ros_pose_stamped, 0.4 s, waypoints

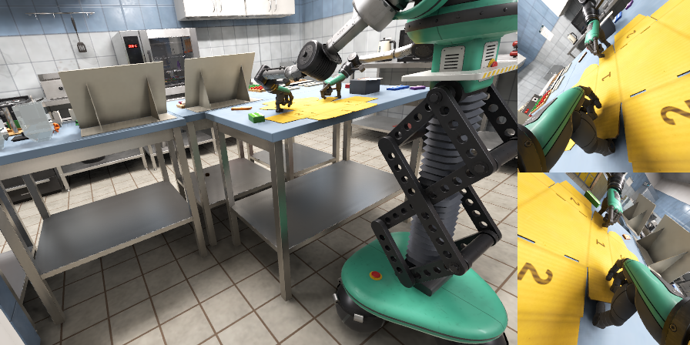R 616 -150 862, 13 14 -98, 30 94 17, 29, tips 15 16 107, 16 76 108, 6 43 74, -10 40 66, -22 39 60. L 614 139 862, 13 -16 -98, -28 94 -19, 29, tips 15 -16 107, 16 -76 107, 6 -44 74, -10 -40 66, -21 -39 60. Base. Camera -402 911 1117, 79 -46 -40, -54 -84 -9
right_pose: {position: {x: 0.6159, y: -0.1497, z: 0.8617}, orientation: {x: 0.158, y: 0.983, z: 0.080, w: 0.052}}
right_gripper: {position: 0.0291}
right_thumb: {thumb_x: 0.0150, thumb_y: 0.0159, thumb_z: 0.1069}
right_index: {index_x: 0.0160, index_y: 0.0765, index_z: 0.1080}
right_middle: {middle_x: 0.0062, middle_y: 0.0435, middle_z: 0.0741}
right_ring: {ring_x: -0.0099, ring_y: 0.0400, ring_z: 0.0662}
right_little: {little_x: -0.0217, little_y: 0.0392, little_z: 0.0597}
left_pose: {position: {x: 0.6144, y: 0.1389, z: 0.8625}, orientation: {x: -0.146, y: 0.984, z: -0.090, w: 0.050}}
left_gripper: {position: 0.0287}
left_thumb: {thumb_x: 0.0154, thumb_y: -0.0161, thumb_z: 0.1068}
left_index: {index_x: 0.0162, index_y: -0.0759, index_z: 0.1073}
left_middle: {middle_x: 0.0060, middle_y: -0.0436, middle_z: 0.0742}
left_ring: {ring_x: -0.0098, ring_y: -0.0402, ring_z: 0.0661}
left_little: {little_x: -0.0213, little_y: -0.0391, little_z: 0.0596}
base: {forward: 0.0000, left: 0.0000, turn_left: 0.000}

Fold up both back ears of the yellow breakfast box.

right_pose: {position: {x: 0.6120, y: -0.1279, z: 0.8769}, orientation: {x: 0.124, y: 0.992, z: -0.014, w: 0.022}}
right_gripper: {position: 0.0281}
right_thumb: {thumb_x: 0.0166, thumb_y: 0.0167, thumb_z: 0.1059}
right_index: {index_x: 0.0159, index_y: 0.0761, index_z: 0.1081}
right_middle: {middle_x: 0.0063, middle_y: 0.0435, middle_z: 0.0742}
right_ring: {ring_x: -0.0100, ring_y: 0.0400, ring_z: 0.0663}
right_little: {little_x: -0.0215, little_y: 0.0392, little_z: 0.0597}
left_pose: {position: {x: 0.6118, y: 0.1191, z: 0.8775}, orientation: {x: -0.125, y: 0.992, z: 0.006, w: 0.022}}
left_thumb: {thumb_x: 0.0157, thumb_y: -0.0160, thumb_z: 0.1062}
left_index: {index_x: 0.0160, index_y: -0.0760, index_z: 0.1073}
left_middle: {middle_x: 0.0060, middle_y: -0.0437, middle_z: 0.0743}
left_little: {little_x: -0.0211, little_y: -0.0392, little_z: 0.0597}
base: {forward: 0.0000, left: 0.0002, turn_left: 0.000}
